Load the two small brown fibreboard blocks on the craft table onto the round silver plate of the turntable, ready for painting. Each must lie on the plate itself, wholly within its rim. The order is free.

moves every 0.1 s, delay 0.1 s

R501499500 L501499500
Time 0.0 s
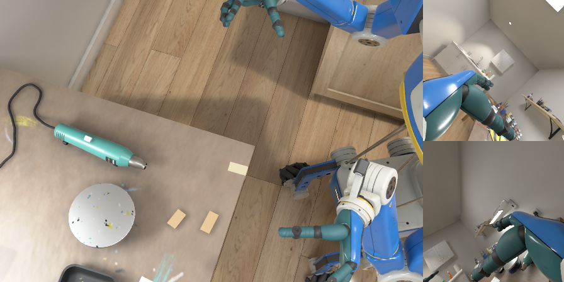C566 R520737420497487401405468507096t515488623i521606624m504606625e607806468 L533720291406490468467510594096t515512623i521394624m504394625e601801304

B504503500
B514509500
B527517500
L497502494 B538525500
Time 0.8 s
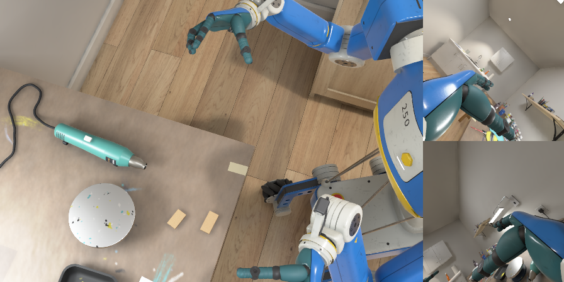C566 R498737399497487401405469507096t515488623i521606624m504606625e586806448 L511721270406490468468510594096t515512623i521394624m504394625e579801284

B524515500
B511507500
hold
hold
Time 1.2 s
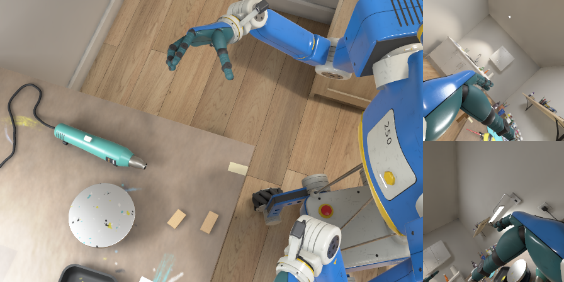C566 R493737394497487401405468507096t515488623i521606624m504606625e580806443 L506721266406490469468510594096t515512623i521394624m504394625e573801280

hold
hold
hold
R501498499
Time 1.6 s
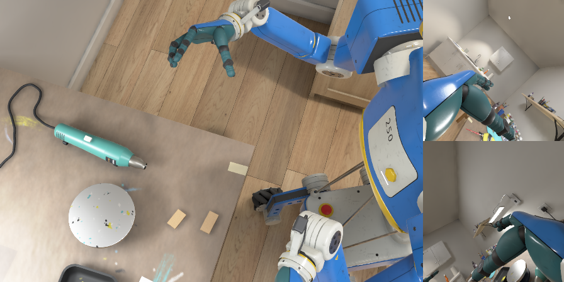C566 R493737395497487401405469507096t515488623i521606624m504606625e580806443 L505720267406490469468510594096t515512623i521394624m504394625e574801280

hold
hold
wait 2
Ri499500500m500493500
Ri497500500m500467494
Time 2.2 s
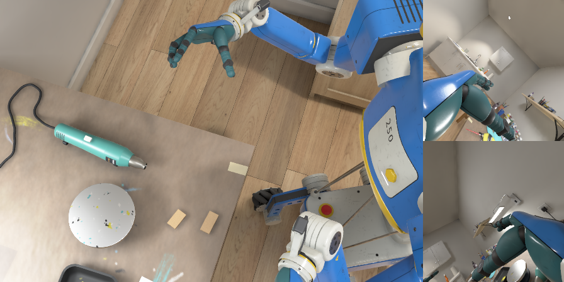C566 R493737395497487401405469507096t515488623i521606624m504606625e580806443 L506720267406490469468510594096t515512623i521394624m504394625e574801280

Ri495500500m501444473
Ri495500500m502448456
Rm502470460
Rm501491477
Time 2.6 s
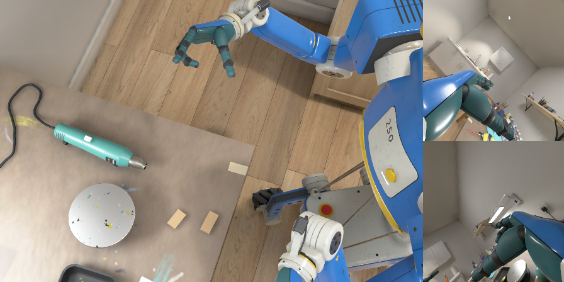C566 R493737395497487401405469507073t515488623i516605624m505548592e580806443 L506720267406490469468510594096t515512623i521394624m504394625e574801280

Rm500497491
Rm500500494
hold
hold
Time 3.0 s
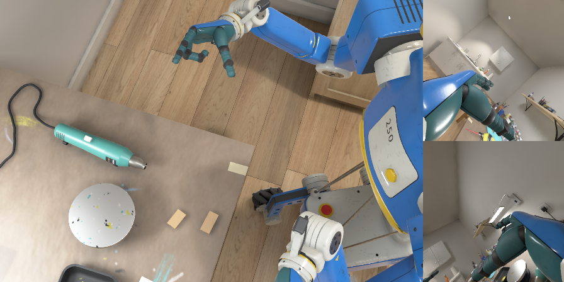C566 R493737395497487401405469507071t515488623i515605624m506543577e580806443 L506720267406490469468510594096t515512623i521394624m504394625e574801280

hold
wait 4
R498507490504502498500t500503501i500494501
R496516480507503496500t500512501i500483498
R495525471512505494500t500511501i500483497
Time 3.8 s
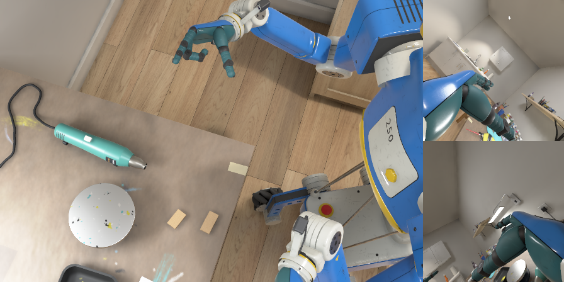C566 R492739393495490401405470508069t515489623i515602625m506544574e581806444 L506720267406490469468510594096t515512623i521394624m504394625e574801280

R495528468515507492500t500512500i500485490
R497528467517508491500t500509496i501487485e499499502
R499527468517508491500t500511490i501489487
R500526469517508491500t500513483i501491492
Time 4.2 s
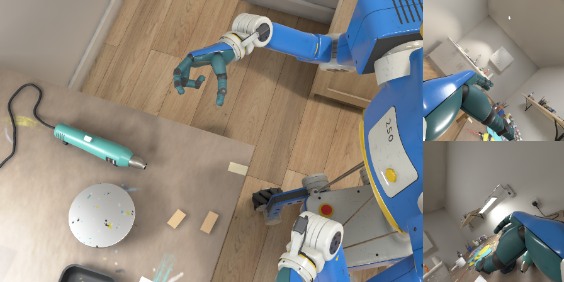C566 R490750382487507401403477511044t515503624i516581615m506544574e582805445 L506720267406490469468510594096t515512623i521394624m504394625e574801280

R501525471517508491500i500498498
R502523472517508491500t501510491i500497500
R503522473517508491500t500503502i501495499m500500499
R503522474518508491500t500501499i500498500m500499500
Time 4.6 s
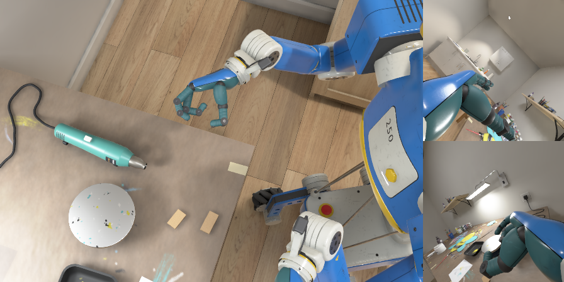C566 R490762370479534408402487518026t516518607i516573608m506544574e577807438 L506720267406490469468510594096t515512623i521394624m504394625e574801280

R504523474518508491500t500503498i500496499
R505522474517507491500t501510494i501492497m500500497
R506523473517507491500t501503499i500502501m500501500
R506524473518508491500i499504501m500500501
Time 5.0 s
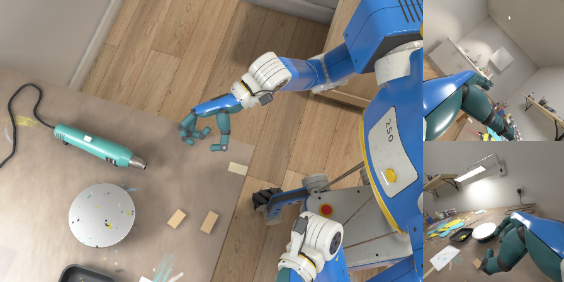C566 R491772360476556421403493525016t516524605i518566606m506543573e569808429 L506720267406490469468510594096t515512623i521394624m504394625e574801280

R507525473518508491500m500500502
R508525473517508491500
R509527472517507491500e474493477
R509530471517507491500e471490482
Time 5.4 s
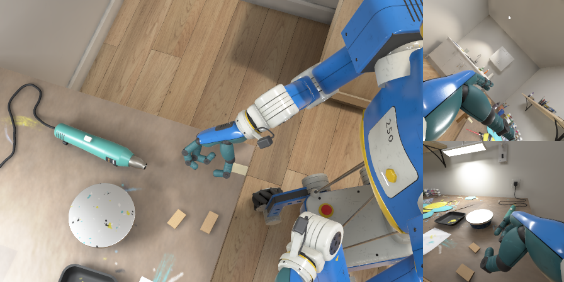C566 R494784350476576440406498535021t517522607i517572608m506543574e561807419 L506720267406490469468510594096t515512623i521394624m504394625e574801280

R509532472516507491500e476491479
R509531475513507492500
R508526480511505494500
R506516488
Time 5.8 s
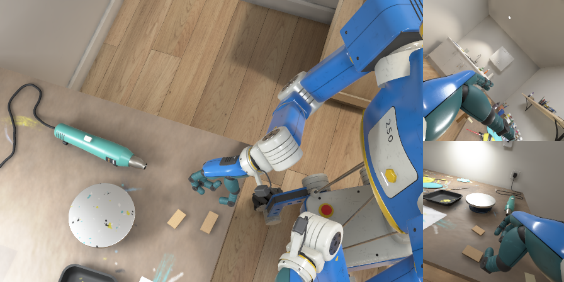C566 R497796341480588457410500543021t517522607i517572608m506543574e555805413 L506720267406490469468510594096t515512623i521394624m504394625e574801280

hold
hold
R500498501500500500500
hold
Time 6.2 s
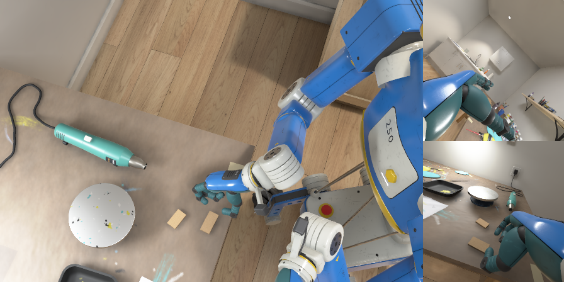C566 R499800338481591462410500544021t517522607i517572608m506543574e555804409 L506720266406490469468510594096t515512623i521394624m504394625e574801280

hold
R496506492
R492513484
R491519482
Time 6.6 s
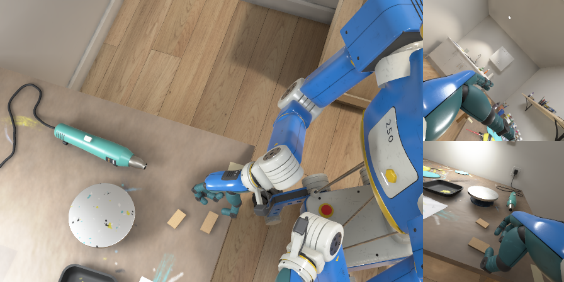C566 R497802336481591462410500545021t517522607i517572608m506544574e555804408 L506720267406490469468510594096t515512623i521394624m504394625e574801280

R494519486t500505500i500495500
R497517494
R500511499
R500506501i501495500
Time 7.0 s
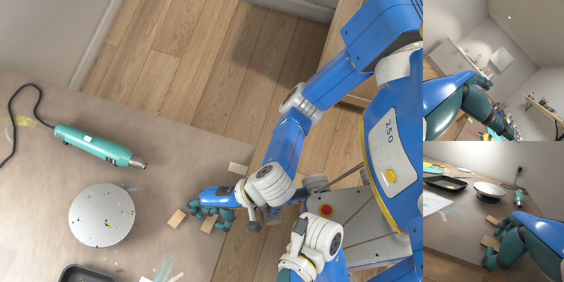C566 R495809331481591462410500545015t517526607i517568608m506543574e556805407 L506720266406490469468510594096t515512623i521394624m504394625e574801280

Rt500501500i500495500
R500502501t500501500i501495500
Rt500503500i501495500
Rt500504500i501495500
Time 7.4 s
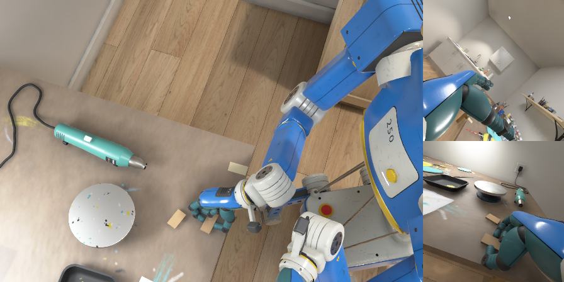C566 R495809331481590462410500544012t518527606i518564608m506543574e556805407 L506720266406490469468510594096t515512623i521394624m504394625e574801280

Rt500501500i500499499
Rt499503499i500497498m500500498
Rt500506498i501494497m500500497
R500497501m500500497
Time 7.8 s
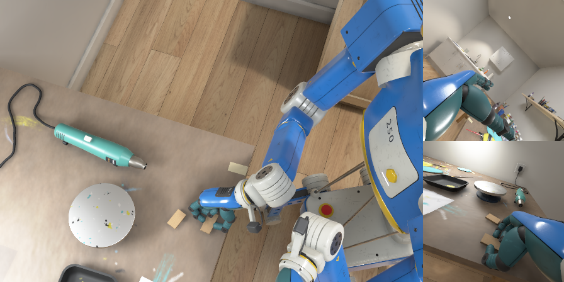C566 R495809331481590462410500544010t518528606i518563607m506544573e557805407 L506720266406490469468510594096t515512623i521394624m504394625e574801280

R499492501t500506498i501492497m500500497e494497499
R497484501m500500497e490494497
R493477501t500504498i501494498m500500497e486492494
R483470501t499502498i500496498m500500497e481488490
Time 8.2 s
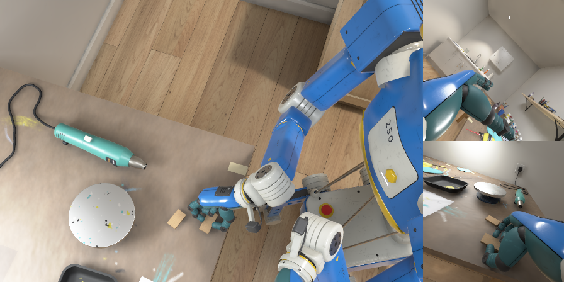C566 R495807331481591462410500545010t518529607i518563608m506544570e555804406 L506720266406490469468510594096t515512623i521394624m504394625e574801280

R472467501m500500497e475485488
R469471501499500500500m500500497e472482492
R474476501m500501498e470480500
R485484501e479485504
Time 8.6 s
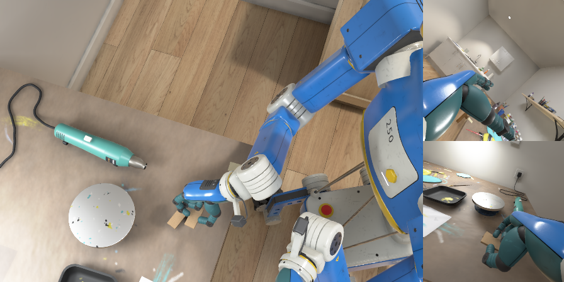C566 R484795331481590462410500544010t518529606i518564608m506544566e543797403 L506720266406490469468510594096t515512623i521394624m504394625e574801280

R494492501
hold
hold
hold
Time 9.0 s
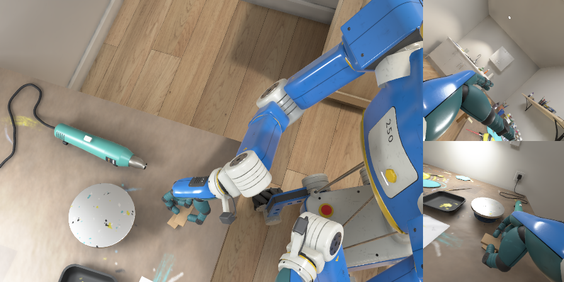C566 R481792331481590462410500545010t518529606i518564608m506545565e541795403 L506720266406490469468510594096t515512623i521394624m504394625e574801280

hold
hold
R502497501
hold
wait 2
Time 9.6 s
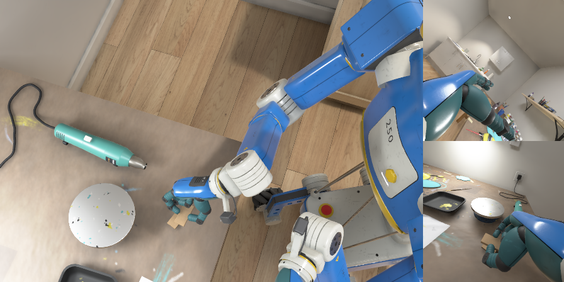C566 R481792331481590462410500545010t518529606i518564608m506545565e541795403 L506720266406490469468510594096t515512623i521394624m504394625e574801280

R488499501e487490507
R474499501e475480514
R458497502e469473514
R450496502499500500500t500503499i501495498e474475505
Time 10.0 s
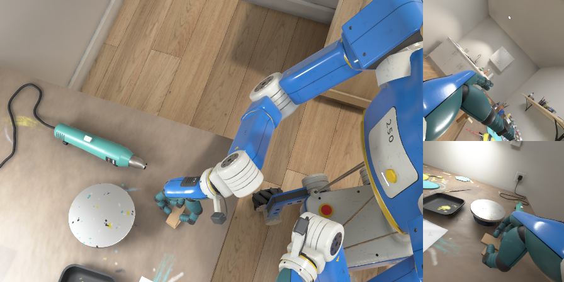C566 R473792331481590462410500544010t518529606i518564608m506545565e533789407 L506720266406490469468510594096t515512623i521394624m504394625e574801280

R445494502t500503498i501494497m500500499e479477497
R444494501499500501500t500504498i501493497m500500498e482478492
R444494501499500501500t500505498e482477490
R443496501498500502500t500506497i502492496e482475488
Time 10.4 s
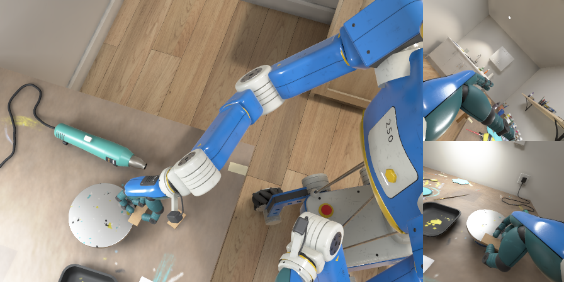C566 R453791331481590461411500545010t518529607i518564608m506545564e527782405 L506720266406490469468510594096t515512623i521394624m504394625e574801280

R444499501
R447503502
R461510502
R477515501
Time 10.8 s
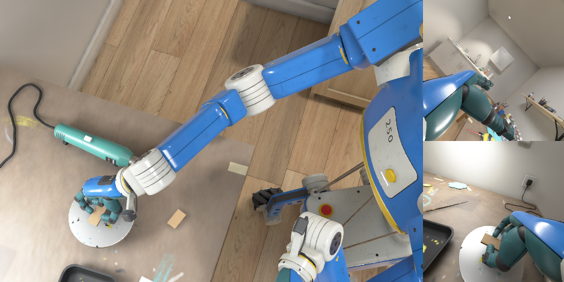C566 R430792331480589460410500545010t518529607i518563608m506545563e519770398 L506720266406490469468510594096t515512623i521394624m504394625e574801280

R490515501
R497511500
R500506501t500504498i500494498m500501499
R501502500t500502499i500496499
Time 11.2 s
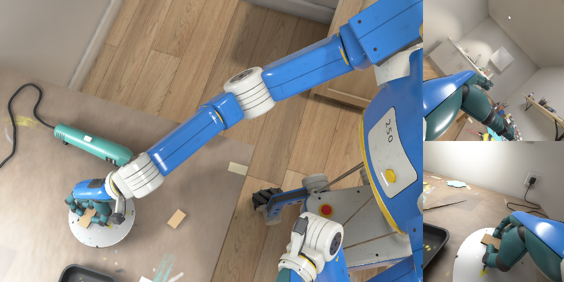C566 R427797331480589460410500544010t518529606i518564608m506545563e520769397 L506720266406490469468510594096t515512623i521394624m504394625e574801280

Ri500495498m500500501
Rt500503498i501494497m500500501
Rt500504498i501493497
R501501501t500502499i501496499m500500499
R501499501t500500501i500500501
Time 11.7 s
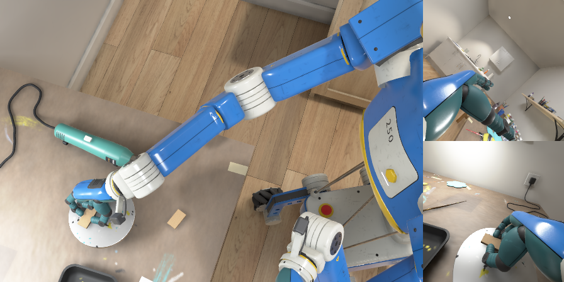C566 R427797331479589460410500544010t518529606i518564608m506545563e520770397 L506720267406490469468510594096t515512623i521394624m504394625e574801280

R501498501t500498500i500502500
Rt499495501i499505500
R501497500t499493499i499509499m500499503
R501496500t499493499m500499507
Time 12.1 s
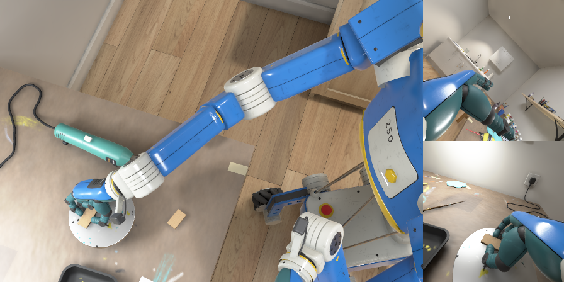C566 R427797331480589460410500545015t518526607i518567608m506545562e520770397 L506720266406490469468510594096t515512623i521394624m504394625e574801280

R501493500i499504499m500498508
R501490501t500499500m500499507
R505485502m500500505
R511482502500501500500
